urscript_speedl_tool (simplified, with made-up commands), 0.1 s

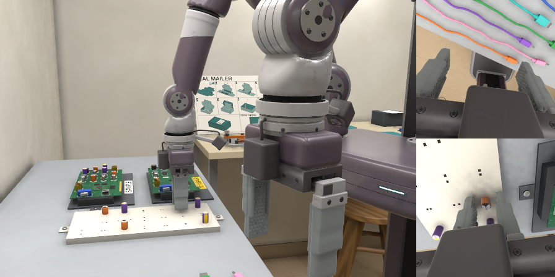R -61 301 824, 0 100 0, -21 0 98, 29. L 82 187 385, 0 100 0, -48 0 88, 94. Base. Camera 319, 0 19 98, 100 0 0

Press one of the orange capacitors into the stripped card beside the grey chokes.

right: speedl(in_tool([0.000, 0.000, 0.000, 0.00, 0.00, 0.00]), a=5)
right: rq_move(177)
left: speedl(in_tool([0.000, 0.000, 0.000, 0.00, 0.00, 0.00]), a=5)
left: rq_move(0)
set_base([0.000, 0.000, 0.00])
